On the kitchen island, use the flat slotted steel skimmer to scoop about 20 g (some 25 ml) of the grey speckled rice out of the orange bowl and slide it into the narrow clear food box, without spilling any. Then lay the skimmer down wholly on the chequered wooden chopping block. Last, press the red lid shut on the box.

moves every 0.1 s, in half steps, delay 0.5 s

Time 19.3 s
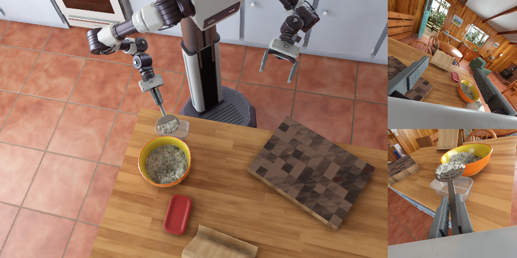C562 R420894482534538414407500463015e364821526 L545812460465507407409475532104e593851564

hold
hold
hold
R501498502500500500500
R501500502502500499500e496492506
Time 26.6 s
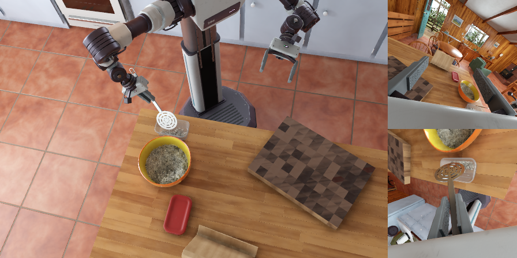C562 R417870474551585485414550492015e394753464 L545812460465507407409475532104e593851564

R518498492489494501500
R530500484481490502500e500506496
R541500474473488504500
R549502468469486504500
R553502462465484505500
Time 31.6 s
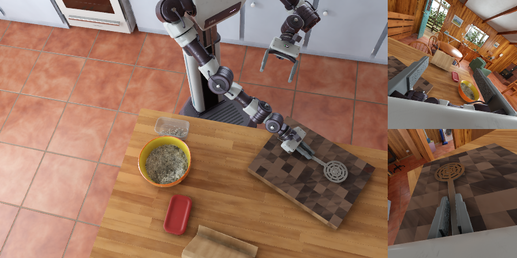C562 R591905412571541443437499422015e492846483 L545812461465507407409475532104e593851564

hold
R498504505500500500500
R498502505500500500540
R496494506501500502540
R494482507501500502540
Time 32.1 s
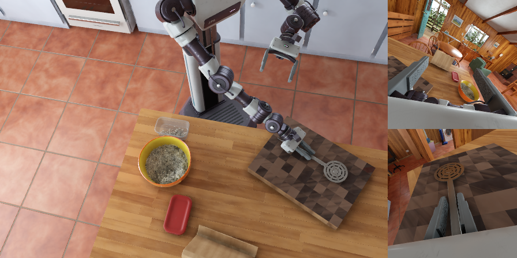C562 R590905411571541443437499422025e493845483 L545812461465507407409475532104e593851564

R491456509500500500540
R486432507500500500540
R483422510500500500540
R485422509
R488440508
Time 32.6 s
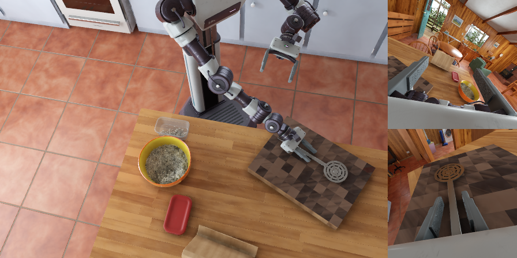C562 R590904412571541442437500422045e491846483 L545812461465507407409475532104e593851564

R494460505
hold
R498492501
hold
hold
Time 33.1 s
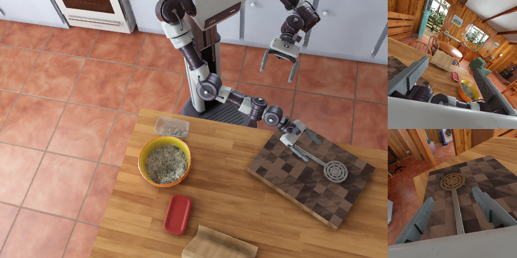C562 R588890414571541443437499422091e478851479 L545812461465507407409475533104e593851564

hold
hold
R496498502
R496498500
R493498499
hold
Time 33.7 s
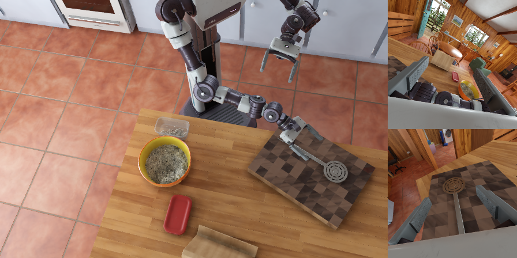C562 R588885414571541443437500422104e476851478 L545812461465507407409475532104e593851564

R496498502
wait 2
R496498500
R490502493502500499500
R476508482505502502500
R455518466509504505500e479486470
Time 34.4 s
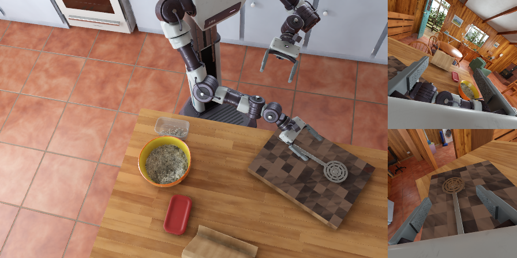C562 R587885414571541443437500422104e475851478 L545812461465507407409475532104e593851564

R432526448514506507500e462474452
R405536430519510509500e450464440
R376542414523516511500e438456434
R343544401526524514500e428448430
R310540390528534518500e419438430
R277532388529542520500e414430434
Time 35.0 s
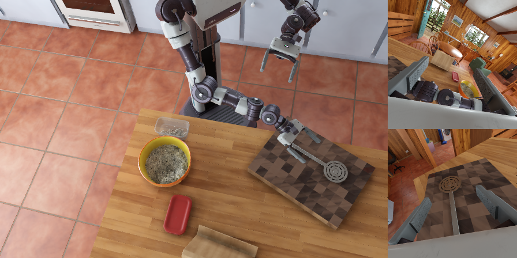C562 R584887411569544443436501423104e473851475 L545812461465507407409475532104e593851564

R250522390529552520500e409424443
R230508399528560518500e409420452
R224494415525564515500e412424464
R224480435519568513500e417424473
R241472456517566512500e427436486
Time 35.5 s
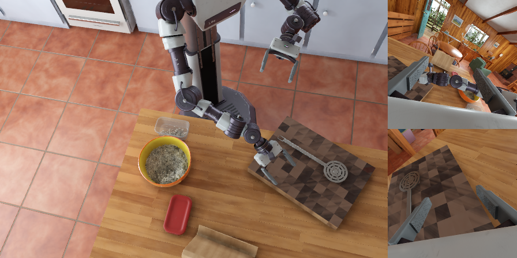C562 R551897388554561443423508436104e455840459 L545812461465507407409475532104e594851564

R270468475511560510500e438444491
R309468492508552507500e450456497
R357474501505540506500e468464497
R410482505503526505500
R460490503502512504500
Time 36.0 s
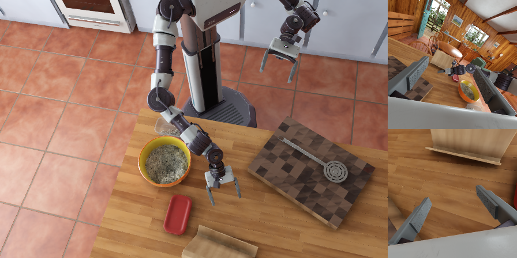C562 R486899365515579441402506483104e430822449 L545812460465507407409475532104e594851564

R491496504501504502500
R502496504
hold
hold
hold
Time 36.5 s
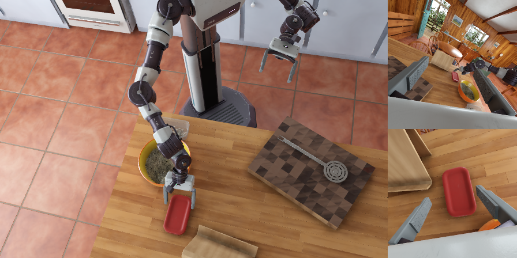C562 R442893361487583445403501523104e417811448 L545812460465507407409475532104e593851564

hold
R504496505
R507496506
R505496506
hold
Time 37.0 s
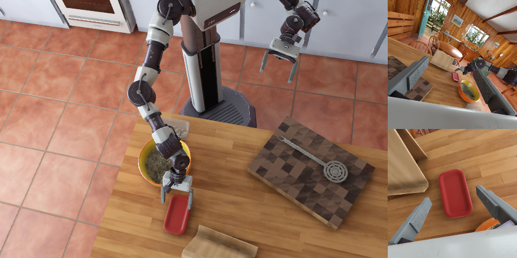C562 R440893361486583446403500525104e416811448 L545812460465507407409475532104e594851564

hold
hold
R500508500
R498520496
R498542492
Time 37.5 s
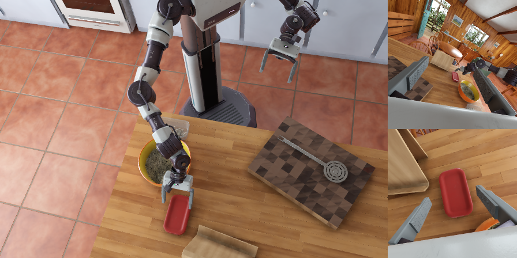C562 R441892362486583446403500525104e416811448 L545812460465507407409475532104e594851564

R497558488
R498564490
R498558490
R498550496
R499540498
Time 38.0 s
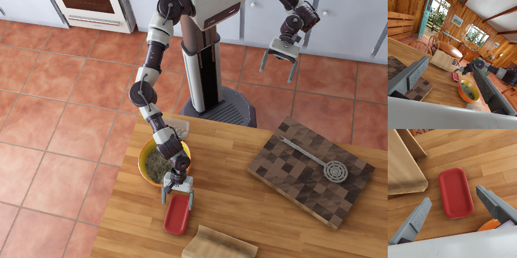C562 R441895361486583446403500525104e418812448 L545812460465507407409475532104e594851564

R499530503
R499520503
R500510504
hold
hold
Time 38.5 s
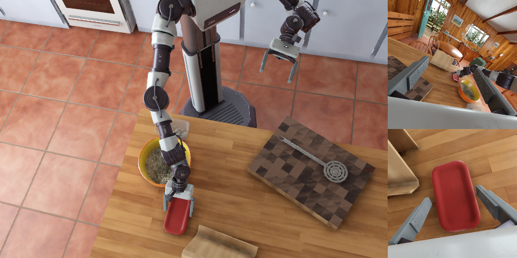C562 R440911358486583446403500525104e429820448 L545812460465507407409475532104e594851564

hold
hold
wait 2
R499494507
hold
hold
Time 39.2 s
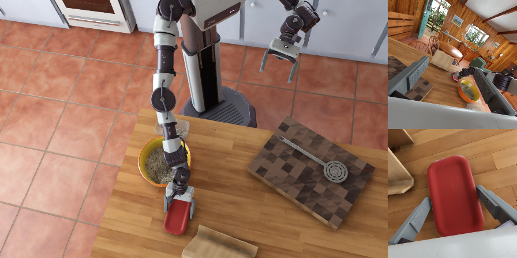C562 R440915357486583446403500525104e435824449 L545812460465507407409475532104e594851564

hold
hold
R503496505500500500481
hold
hold
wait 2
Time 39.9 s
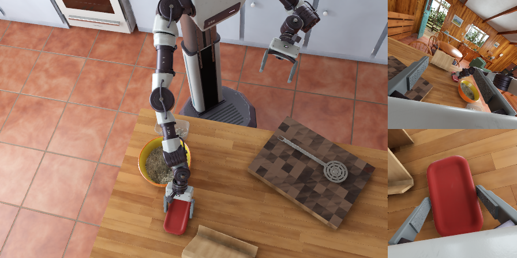C562 R439915358486583446403500525104e434823449 L545812460465507407409475532104e593851564

hold
hold
hold
hold
hold
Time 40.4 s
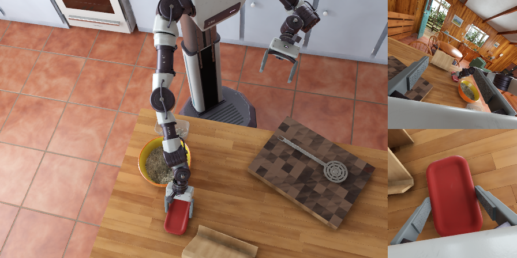C562 R440915358486583446403500525097e435823449 L545812460465507407409475532104e593851564

R501490506
R500480509500498500500
R498462510500496500500
R499440512499492498500
R500416518499486498500
R498396523500482500500
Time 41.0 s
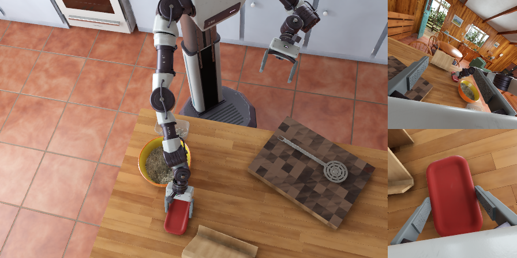C562 R440915358486583446403500525096e435823449 L545812460465507407409475532104e593851564

R496396539500474500500
R496410562500468500500
R494438582502462499500
R493466594502460499500
R494488600502458499500
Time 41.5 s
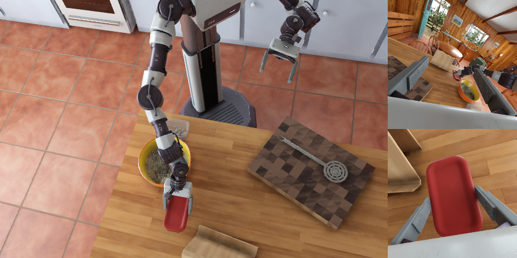C562 R440904359489583445402500520096e421817449 L545812460465507407409475532104e594851564

R493498603502458499500
R494500605502458499500
R493500603500458500500
R493498603499458498500
R494500605499458498500
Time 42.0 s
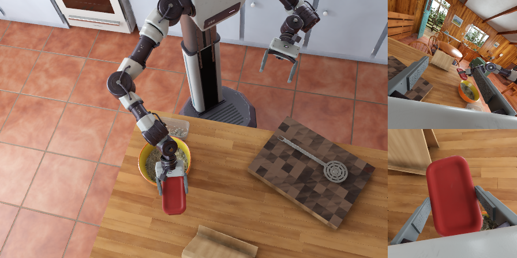C562 R438886374504583444400500493096e395804457 L545812460465507407409475532104e594851564

R493500603502458499500
R493498603502458499500
R493498603500458500500
R493498603499460498500
R493500603500460500500
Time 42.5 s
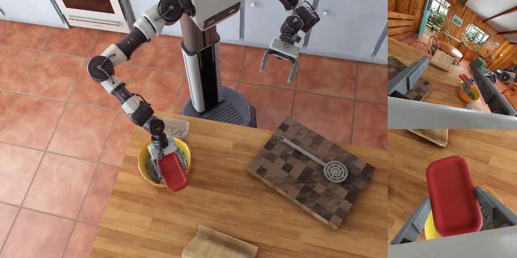C562 R436886397521583448408499462096e378795472 L545812460465507407409475532104e594851564

R493498603502460499500
R493498603500458500500e483474534
R494498600499460498500e486474531
R493502598500460500500e490478525
R495510597500460504500
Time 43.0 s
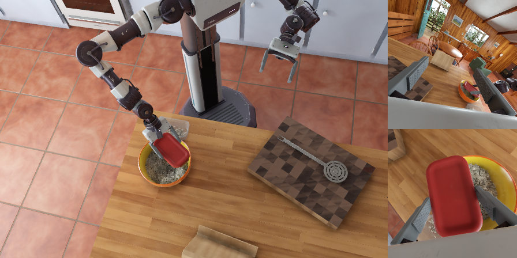C562 R434886422537583459427499432096e369785483 L545812460465507407409475532104e593851564

R498522580496466511500
R504534556492478517500
R505538531492488517500
R507528514493494512500
R502516508495496509500
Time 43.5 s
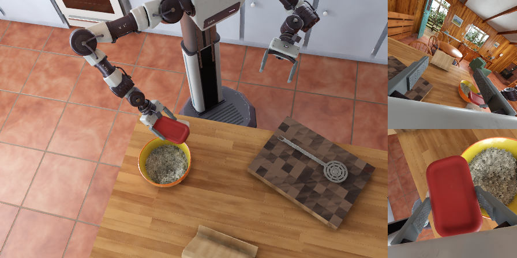C562 R432886449550583476457499410096e365777491 L545812460465507407409475532104e593851564

R501506506
hold
hold
hold
hold
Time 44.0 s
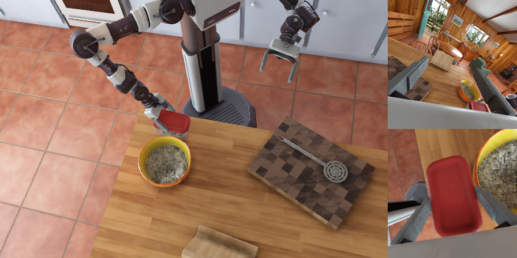C562 R433893461545587480475491404096e366780489 L545812460465507407409475532104e593851564

hold
R500500500
R501500497
R502500499
hold
hold
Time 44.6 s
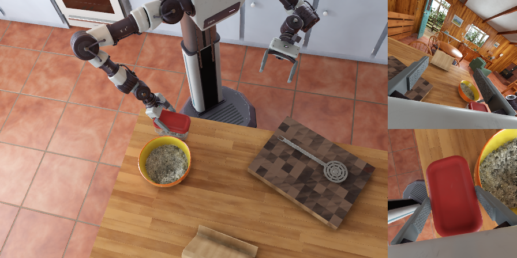C562 R433894461543588480476490403096e366781489 L545812460465507407409475532104e593851564

R502508504
R500516504
R500522504
R499520503
R497514504
R494504505
